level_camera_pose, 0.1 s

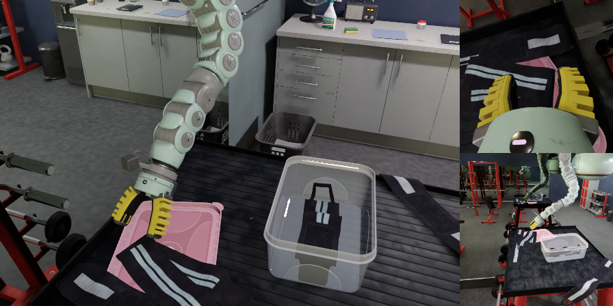R -174 541 621, -34 70 -63, -88 0 48, 57. Camera 628, 0 52 85, 100 0 0
R457635405466570437412500548057

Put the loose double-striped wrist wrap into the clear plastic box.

R457636405466570437412500548056
